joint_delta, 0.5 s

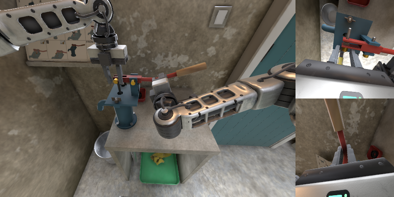R joints 90 20 -109 125 -6 -105 -4, 488 -36 282, 100 1 0, 0 -35 -94, 15. L joints 106 34 -90 91 -77 99 -123, 466 146 282, 0 0 -100, -1 -100 0, 32. Torso joints 353. Base. Head 3 41. Camera 124 4 494, 75 4 -66, 5 -100 0

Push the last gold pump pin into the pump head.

R499497500513499484498529 L508504493511507496506500 B500500500 E500499
